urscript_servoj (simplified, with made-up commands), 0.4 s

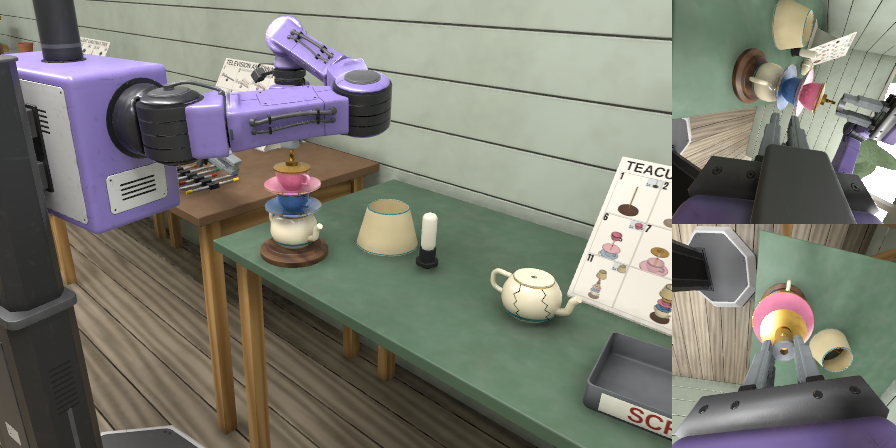R joints 94 45 100 111 -38 -126 -170, 450 -141 270, 0 0 -100, 98 21 0, 29. L joints 69 62 92 119 123 33 -164, 433 30 185, 8 -92 -40, 4 -39 92, 14. Torso joints 695. Base. Camera -458 -942 594, 74 55 -40, 60 -80 0
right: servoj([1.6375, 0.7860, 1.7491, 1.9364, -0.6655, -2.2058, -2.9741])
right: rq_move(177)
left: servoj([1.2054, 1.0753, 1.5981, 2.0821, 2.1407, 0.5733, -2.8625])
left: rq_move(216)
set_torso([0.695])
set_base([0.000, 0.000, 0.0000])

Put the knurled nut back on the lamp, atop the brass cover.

right: servoj([1.5778, 0.7997, 1.7486, 1.9640, -0.7520, -2.1522, -2.9939])
right: rq_move(213)
set_base([0.000, 0.000, 0.0003])
